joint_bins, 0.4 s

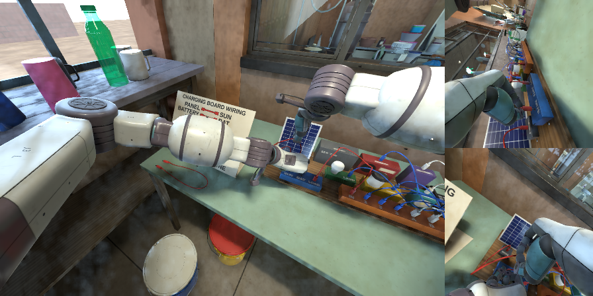R joints 121 51 -90 118 55 -88 87, 731 -194 219, 0 0 -100, 94 -34 0, 0, tips 23 47 134, 28 63 136, 9 55 80. L joints 113 25 -104 106 24 -23 10, 719 -208 96, 68 -26 -69, 20 96 -17, 0, tips 21 -47 153, 24 -69 155, 9 -54 83. Torso joints 404. Base. Camera 230 11 583, 75 10 -66, 14 -99 0

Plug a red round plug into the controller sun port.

128 128 128 128 128 128 128 0 128 128 128 128 128 128 128 128 128 127 126 128 125 128 130 127 0 128 128 128 128 128 128 128 128 128 128 128 128 128
